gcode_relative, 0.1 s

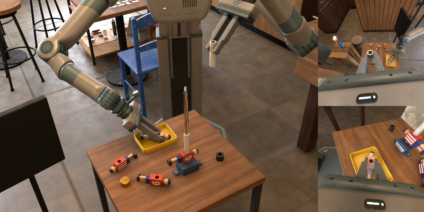R 516 -119 30, 5 69 -72, 100 -8 0, 24. L 601 79 454, 46 -57 -68, -78 -63 0, 20. Base. Camera 1607 -67 978, -81 -3 -59, 1 100 -6

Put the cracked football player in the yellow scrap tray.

T1 G91 G1 X0.0 Y0.0 Z0.0 A0.0 B0.0 C0.0 S49.8
T2 G91 G1 X0.0 Y0.0 Z0.0 A0.0 B0.0 C0.0 S0.0
